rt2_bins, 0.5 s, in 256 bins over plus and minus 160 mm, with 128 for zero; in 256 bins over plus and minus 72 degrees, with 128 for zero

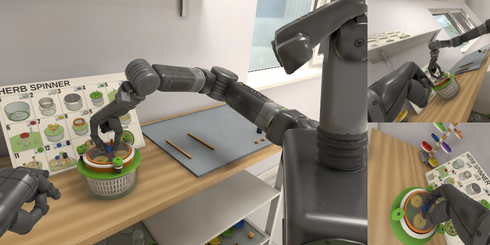R 574 -98 133, 0 -1 -100, 96 26 0, 17, tips 15 28 125, 23 60 126, 7 59 126, -10 43 56, -22 42 51. L 500 151 180, 15 -75 -64, -12 63 -77, 0, tips 21 -44 80, 18 -47 124, 6 -44 74, -10 -40 66, -22 -39 60. Base. Camera 182 385 467, 30 -86 -40, -94 -34 2

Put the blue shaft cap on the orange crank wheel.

0 128 128 131 128 128 128 162 128 122 128 128 137 128 128 139 128 128 128 131 128 127 130 128 128 128 128 128 128 255 128 128 128 128 128 128 128 128 128 128 128 128 128 128 128 128 128 128
